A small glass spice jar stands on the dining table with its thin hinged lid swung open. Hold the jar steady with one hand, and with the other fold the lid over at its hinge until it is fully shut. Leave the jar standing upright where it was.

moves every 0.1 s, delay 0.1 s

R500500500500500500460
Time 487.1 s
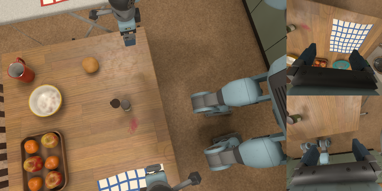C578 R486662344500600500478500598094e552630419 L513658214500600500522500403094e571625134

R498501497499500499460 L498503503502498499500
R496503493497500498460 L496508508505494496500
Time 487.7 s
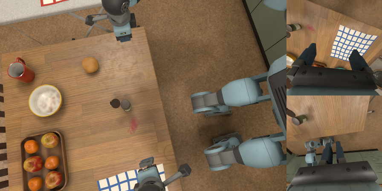C578 R483665338505600493479508598003e548631415 L510664220508599515537511408094e570631136

R492508485494501496500 L492516517511488493500
R492508484494500496500 L492516517511488493500
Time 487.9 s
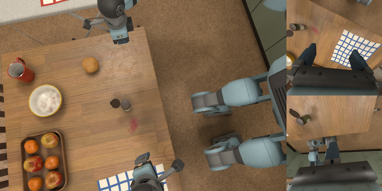C578 R482666335508599489480513597000e546633413 L509667224512596524545516412094e569636138

R492508484494500496500 L492516517512488493500
R492508484494501496500 L492516517512488493500
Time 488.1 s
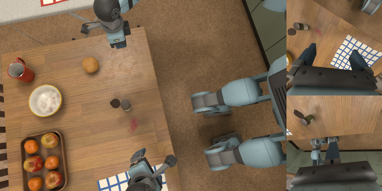C578 R480668331512598484481518597000e544634411 L507671228514593533554521419094e569640140

R492508485494501496500 L492516517511488493500
R492508485494501497500 L491515517511488493500
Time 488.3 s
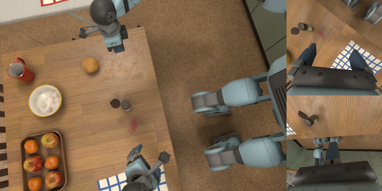C578 R478670328515597480482523596000e542636408 L505674231516589543563525426094e569645142

R493508485494501497500 L492515517512488493500e502518507
R493508484494501496500 L492515517512488493500
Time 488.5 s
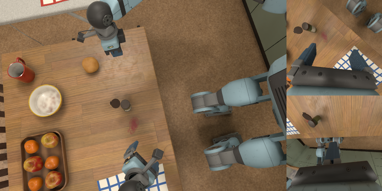C578 R476672325517595475484528595000e541638406 L503678235516584552571527435094e569650144

R493508484494501496500 L491516516511488493500
R493509485494500496500 L491516516511489493500
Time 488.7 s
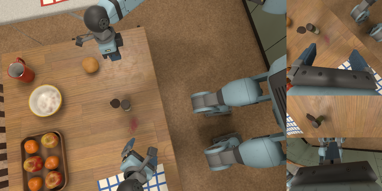C578 R475673321520593471485532593000e539639403 L501681239515578561578528444094e569653146

R494509485494500496500 L492515517512489493500
R494509485494501496500 L492515517511488493500
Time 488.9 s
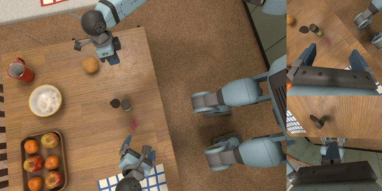C578 R473675318523591467486537592000e537641400 L499685242514571568584528453094e570658148

R494509485494501496500 L491516516511488493500
R494509484494501497500 L491515516512488493500
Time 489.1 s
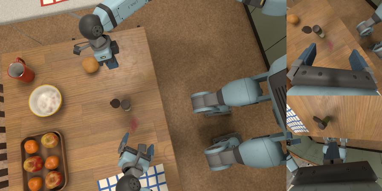C578 R472677314526589462489542590000e536643398 L497688246511565575589527463094e571663150

R494510485494501497500 L491516516512488493500
R495510485494501496500 L491515515511488493500
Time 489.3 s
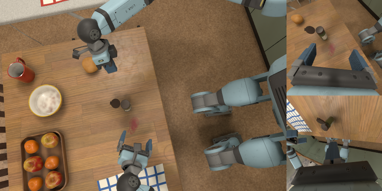C578 R471679311528586458490546588000e535645395 L495692249507557582593525474094e572668153

R495510485494501496500 L492515516511488493500
R494510485494501496500 L491516515511488493500
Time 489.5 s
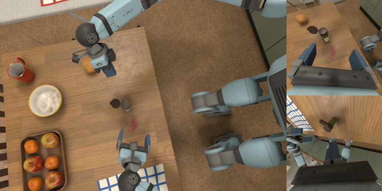C578 R470682307531583454493550586000e534647392 L493695253503549587596521485094e574673156

R495510485494501496500 L491516515511488493500
R496510485494501496500 L491516515512488493500
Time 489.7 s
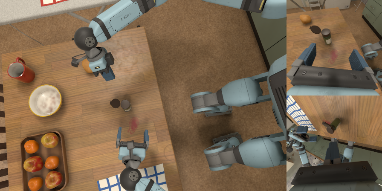C578 R469684304533580450495554584000e533649389 L491698256497542591598517495094e576678159

R496510485494501496500 L492516515512488493500e509520515
R495511485494500497500 L491516515511488492500
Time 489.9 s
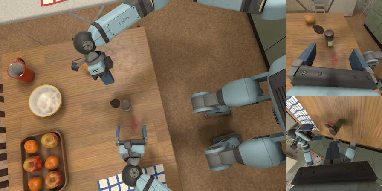C578 R468686301535577446497558581000e532652386 L489702260491533594599512506094e578683163

R496510487495500497500 L492514513510489493500
R497507490496501497500 L494511511508491495500
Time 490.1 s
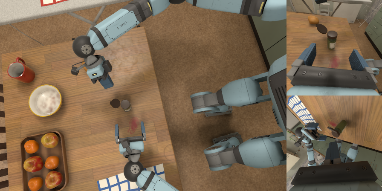C578 R467688297537573443499562579000e531654383 L487705263484526595599505515094e579687166

R498504493497501498500 L496507506505494497500
hold
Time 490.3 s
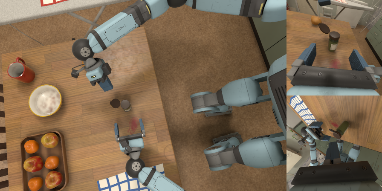C578 R466690296538571441501564577000e531656381 L485708265479522595598500521094e581690170

L500501500
hold
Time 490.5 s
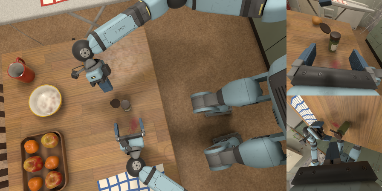C578 R466690295539570440501564577000e530656380 L485708265478521595598500522094e581691171

hold
R497508498 L498503507
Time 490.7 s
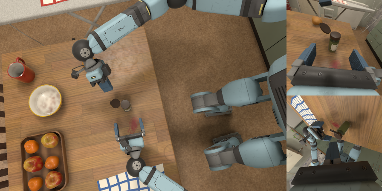C578 R466690295538570440501564577000e530656380 L485708265478521595598500522094e582691171

R493519493 L497509518
R491527490 L495513527
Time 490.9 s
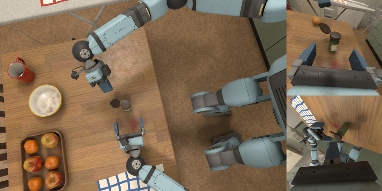C578 R465692294538571440501564577000e530657379 L485709267478521595598500522094e581692172

R491530489 L494514529
R494530487 L494511530
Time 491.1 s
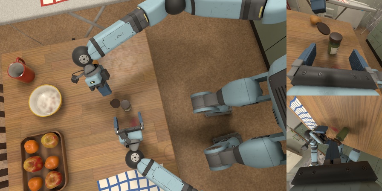C578 R463699292539570440501564577000e529659375 L483712273479521595598500522094e580692178

R499529484501500501500 L494510531
R503523485 L495507527
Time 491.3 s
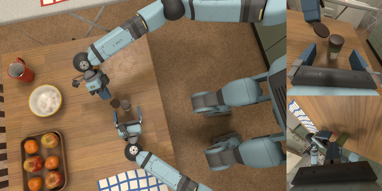C578 R462705289539570441501564577000e529661370 L482715280479521595598500522094e578692184

R505516488 L496505520
R504509493 L498503511
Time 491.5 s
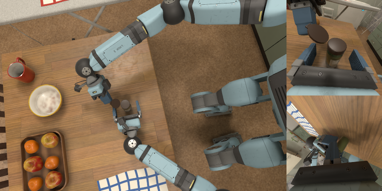C578 R463710286538571441501564577000e529663367 L481716286479521595598500522094e576692191

hold
L500500500
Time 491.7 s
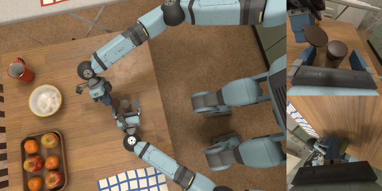C578 R464712284538571441501564577000e529664366 L480717288478521595598500522094e576691194

R500500500 L500500500500500500460
L500500500500500500460
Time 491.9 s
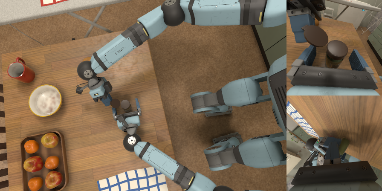C578 R464712284538571441501564577000e529664366 L480716288478521595598500522094e576691194

L500500500500500500460
L500500500500500500460
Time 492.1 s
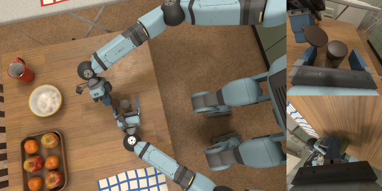C578 R464712284538571441501564577000e529664366 L480717288478521595598500522079e576691194

L500500500500500500460
hold
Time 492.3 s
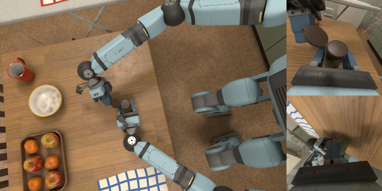C578 R464712284538571441501564577000e529664366 L480717288478521595598500522042e576691194

hold
hold
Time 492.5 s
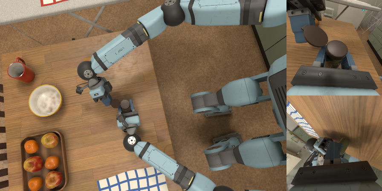C578 R464712284538571441501564577000e529664366 L480717288478521595598500522042e576691194

hold
hold
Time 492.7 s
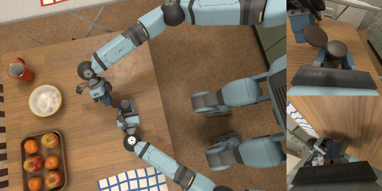C578 R464712284538571441501564577000e529664366 L480717288478521595598500522042e576691194

R502494499
R503488498499500500500
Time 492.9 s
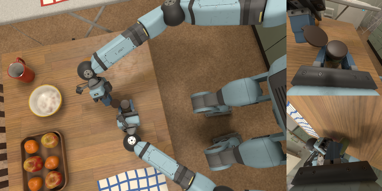C578 R464711284538571441501564577000e529664366 L480717288478521595598500522042e576691194

R503483499
R504482500
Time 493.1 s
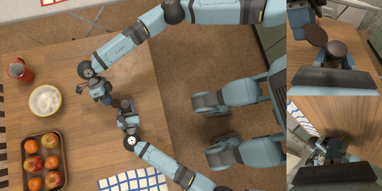C578 R465708284538571440501564577000e529664367 L480717288478521595598500522042e576691194

R507482500e500491512
R510483500
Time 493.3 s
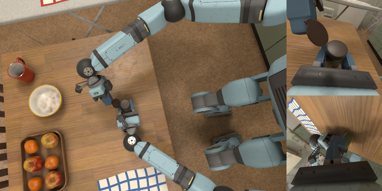C578 R466704284538571440501564577000e529663369 L480717288478521595598500522042e576692194

R513486500
R515488499
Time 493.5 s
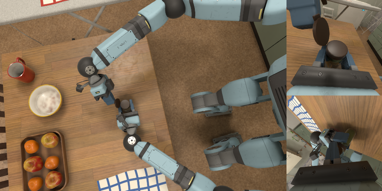C578 R468701284538571440500564577000e529661372 L480717288478521595598500522042e576692194

R517492499
R519496499
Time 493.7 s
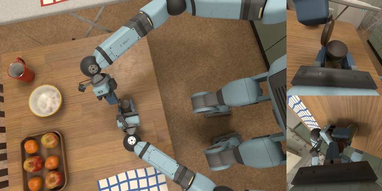C578 R472698284538571440500564577000e530660375 L480717288478521595598500522042e576692194

R520501499
R519504499
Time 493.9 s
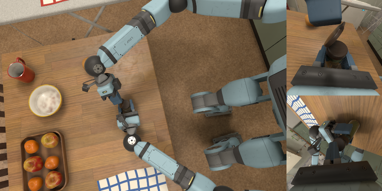C578 R476698284538571440501564577000e532661379 L480717288478521595598500522042e576692194

R518506499
R517507499
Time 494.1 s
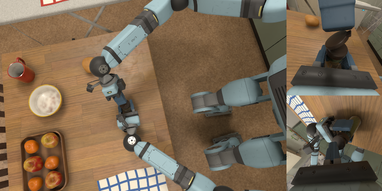C578 R480699283538571440500564577000e533661381 L480717288478521595598500522042e576692194

R515508498
R512508498
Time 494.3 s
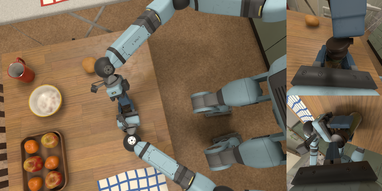C578 R484700283538571440501564577000e535663383 L480717288478521595598500522042e576692194

R507507499
R503506500
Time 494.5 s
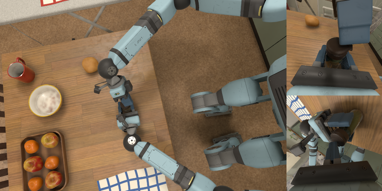C578 R487702283538571440501564577000e536664384 L480717288478521595598500522042e576692194

hold
hold
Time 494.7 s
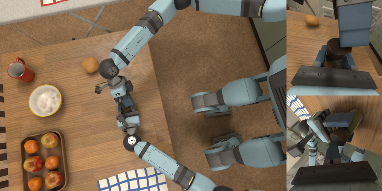C578 R487703283538571440500565576000e536664384 L480717288478521595598500522042e576692194

R501502500
hold
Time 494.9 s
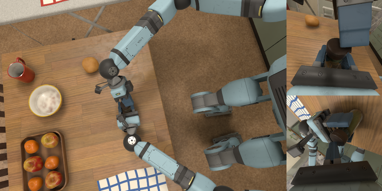C578 R487703283538571440500565576000e536664385 L480717288478521595598500522042e576692194

R501501500 L500500500500500500540
R499495502 L500500500500500500540
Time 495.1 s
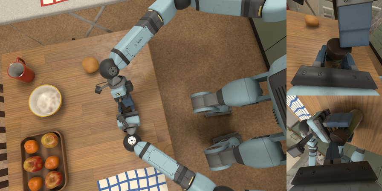C578 R487703283538571440500565576000e536664385 L480717288478521595598500522042e576692194

R497487506 L499500500500500500540
R493476511 L500500500500500500535
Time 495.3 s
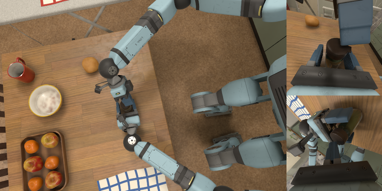C578 R487701283538571440501564576000e536664385 L480717288478521595598501522069e576692194

R491470515500500500540
R489470518500500499540
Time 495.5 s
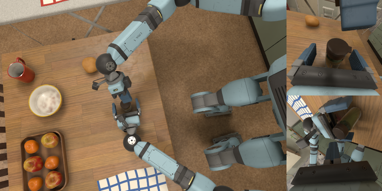C578 R485695286538571440501564576000e536662386 L480716288478521595598501522094e576692194

R488471519500500499540 L500500498
R487472520500500500540 L502497486e502500483
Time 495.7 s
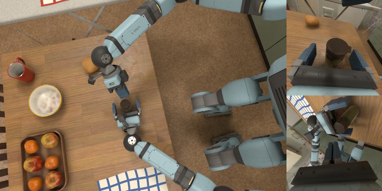C578 R482689290538570440501564577012e536659388 L480716288478521595598501522094e576692194

R488472520500500500540 L506492471e506502468
R489475518500500500540 L508485460e509502459
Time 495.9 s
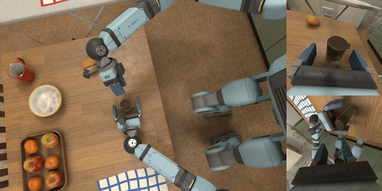C578 R479683295538570440501564576052e535656390 L481715283478521595597501522094e576692191

R491480514500500500531 L509481458e511499456
R495490508 L508476460
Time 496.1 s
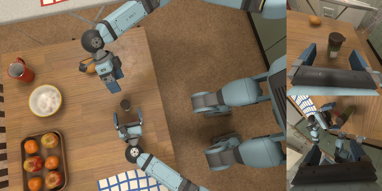C578 R477677299538570440501565576092e535653391 L483712274478521595597501522094e578692182

R498497503 L507475466
L504484480
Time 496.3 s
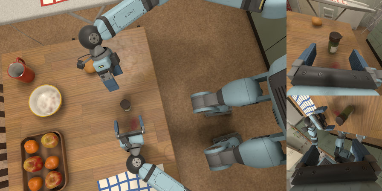C578 R476676300538570440501564576094e535652392 L485706266478521595597501522094e581691172

L501495494
hold
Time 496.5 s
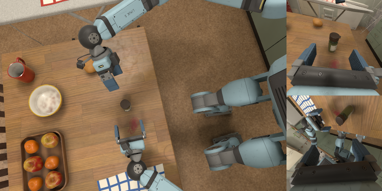C578 R476675300538570440501564576094e535652392 L486704263478521595598501522094e582690167

L500500500
hold
